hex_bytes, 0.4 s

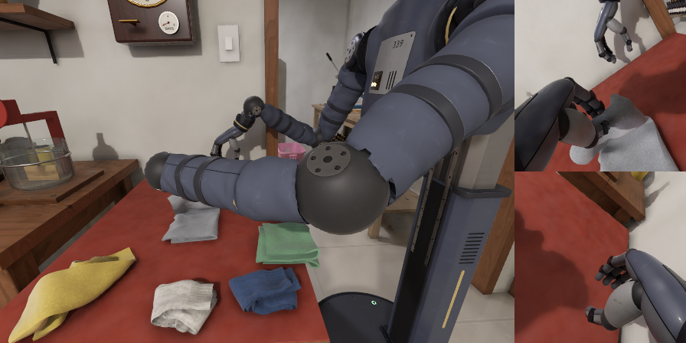R -119 267 818, 0 100 1, -100 0 6, 42, tips 15 18 124, 21 75 125, 4 75 125, -13 76 122, -28 78 110. L -177 273 583, -5 89 44, 11 45 -89, 4, tips 16 -40 122, 21 -59 126, 5 -59 125, -13 -55 122, -28 -56 110. Base. Camera 1161, -1 35 94, 100 3 0

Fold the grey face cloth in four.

8008008008008008008ED8008008008008008008008008008008008008008008007FC9F987B9937FA802FFF800800800800800800800800800800800800800800800800800800
